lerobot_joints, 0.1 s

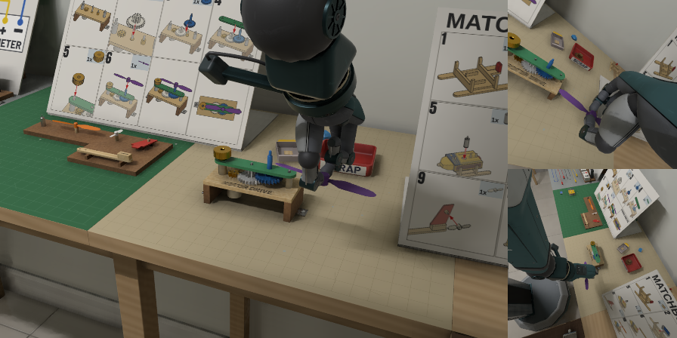R joints 17 77 112 -47 0, 476 -110 94, 1 0 -100, 96 -28 1, 2, tips 18 34 106, 19 57 108, 6 45 64. Torso joints 936. Base. Camera -12 -189 364, 84 28 -46, 33 -94 2
{"j1.pos": 16.7, "j2.pos": 77.4, "j3.pos": 112.4, "j4.pos": -47.1, "j5.pos": -0.2, "grip.pos": 2, "thumb_x.pos": 18.0, "thumb_y.pos": 33.9, "thumb_z.pos": 106.2, "index_x.pos": 18.9, "index_y.pos": 57.2, "index_z.pos": 108.2, "middle_x.pos": 6.4, "middle_y.pos": 45.0, "middle_z.pos": 63.9, "t1.pos": 936.3, "forward.pos": 0.0, "left.pos": 0.0, "turn_left.pos": 0.0}

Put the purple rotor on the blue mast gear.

{"j1.pos": 11.1, "j2.pos": 77.0, "j3.pos": 108.4, "j4.pos": -42.4, "j5.pos": 0.1, "grip.pos": 0, "thumb_x.pos": 18.4, "thumb_y.pos": 37.9, "thumb_z.pos": 104.3, "index_x.pos": 19.5, "index_y.pos": 52.9, "index_z.pos": 106.0, "middle_x.pos": 6.4, "middle_y.pos": 45.4, "middle_z.pos": 63.5, "t1.pos": 936.3, "forward.pos": 0.1, "left.pos": 0.0, "turn_left.pos": 0.0}
